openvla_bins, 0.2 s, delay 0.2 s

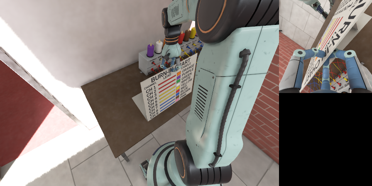R 174 -123 627, 16 75 64, -55 -47 69, 1, tips 0 -10 132, 5 5 132, -6 5 131. Base. Head -28 54. Camera 749, 0 -59 -81

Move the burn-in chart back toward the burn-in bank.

144 107 144 129 128 128 0 128 128 128 128 128 128 128 128 128 128 128 128 128 128
